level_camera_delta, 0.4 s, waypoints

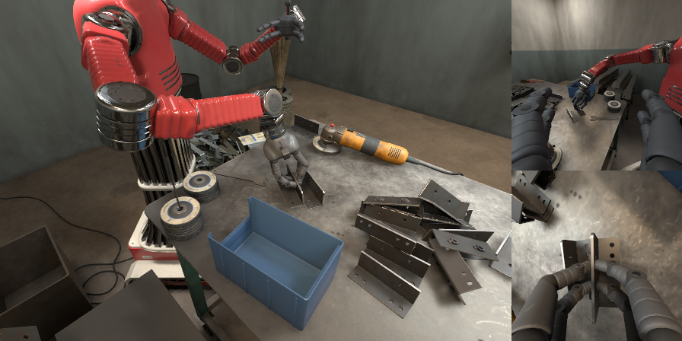R 90 510 628, 34 93 -15, -93 30 -22, 0, tips 17 -11 144, 18 3 144, -18 4 144, -18 -10 144. L 79 211 1061, -30 7 -95, -95 4 30, 126, tips 18 74 147, 18 -74 147, -18 -74 147, -18 74 147. Camera 575, -2 60 80, 100 3 0

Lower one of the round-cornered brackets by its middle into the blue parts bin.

R493419456500499500500t502523487i500470477m500469477r500530481 L499500500
